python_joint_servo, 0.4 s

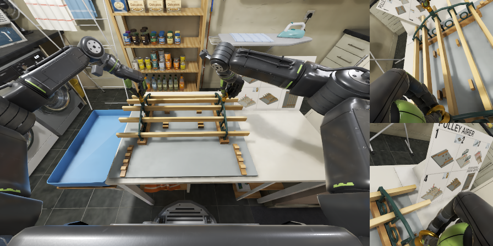R joints 98 29 -93 87 61 -103 107, 579 -189 189, 1 1 -100, 60 -80 0, 0, tips 16 43 123, 17 51 124, 4 55 125, -13 50 122, -27 51 109. L joints 89 44 -78 71 113 -75 -48, 570 211 190, -1 0 -100, -30 96 0, 0, tips 17 -42 122, 21 -54 125, 4 -53 124, -13 -49 122, -27 -51 109. Torso joints 402. Base. Head 0 50. Camera 103 1 546, 64 0 -77, 0 -100 0
right.servo_j([1.704, 0.502, -1.618, 1.516, 1.064, -1.797, 1.866])
right.gripper.move(0.000)
right.move_thumb(0.016, 0.043, 0.123)
right.move_index(0.017, 0.051, 0.124)
right.move_middle(0.004, 0.055, 0.125)
right.move_ring(-0.013, 0.050, 0.122)
right.move_little(-0.027, 0.051, 0.109)
left.servo_j([1.552, 0.763, -1.368, 1.231, 1.965, -1.302, -0.832])
left.gripper.move(0.000)
left.move_thumb(0.017, -0.042, 0.122)
left.move_index(0.021, -0.054, 0.125)
left.move_middle(0.004, -0.053, 0.124)
left.move_ring(-0.013, -0.049, 0.122)
left.move_little(-0.027, -0.051, 0.109)
torso.move(0.402)
base.move(0.000, 0.000, 0.000)
head.move(-0.001, 0.870)

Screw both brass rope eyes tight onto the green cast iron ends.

right.servo_j([1.834, 0.285, -1.872, 1.171, 1.415, -1.908, 2.301])
right.move_thumb(0.016, 0.042, 0.123)
right.move_little(-0.027, 0.052, 0.109)
left.servo_j([1.579, 0.506, -1.346, 0.760, 2.069, -1.750, -1.526])
left.move_thumb(0.016, -0.041, 0.123)
left.move_index(0.021, -0.055, 0.125)
left.move_ring(-0.013, -0.050, 0.122)
left.move_little(-0.027, -0.052, 0.109)
